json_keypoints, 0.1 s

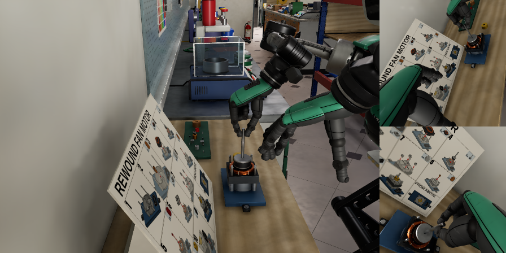R 465 1 1025, 3 -2 -100, 100 -4 3, 0, tips 15 38 124, 16 55 125, 6 45 62, -10 43 55, -22 42 51. L 400 282 1094, 1 -1 -100, -71 71 -1, 96, tips 15 12 123, 21 -106 124, 4 -106 125, -13 -107 122, -28 -104 102. Base. Camera 573 762 1363, 3 -92 -39, -100 -2 -3
{"right": {"points": [461.2, 3.9, 1144.9, 454.5, 1.8, 1024.7, 474.5, 1.0, 1025.3], "thumb": [15.3, 37.8, 124.1], "index": [16.4, 55.4, 125.4], "middle": [6.2, 45.0, 62.5], "ring": [-10.4, 43.3, 55.5], "little": [-22.0, 41.8, 50.7]}, "left": {"points": [399.2, 283.1, 1214.0, 359.2, 323.6, 1093.5, 441.0, 241.4, 1094.6], "thumb": [15.1, 12.0, 123.1], "index": [21.1, -105.7, 124.2], "middle": [4.0, -106.2, 125.3], "ring": [-12.5, -106.9, 121.5], "little": [-28.1, -104.4, 102.2]}, "base": [0.0, 0.0, 0.000]}

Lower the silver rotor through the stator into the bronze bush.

{"right": {"points": [461.2, 3.9, 1138.6, 454.8, 1.9, 1018.3, 474.8, 1.1, 1018.9], "thumb": [16.8, 48.7, 120.3], "index": [18.0, 45.3, 121.3], "middle": [6.2, 45.0, 62.4], "ring": [-10.6, 43.7, 55.2], "little": [-21.6, 41.8, 50.7]}, "left": {"points": [398.9, 282.8, 1214.2, 359.0, 323.3, 1093.7, 440.8, 241.0, 1094.8]}, "base": [0.1, -0.1, 0.000]}
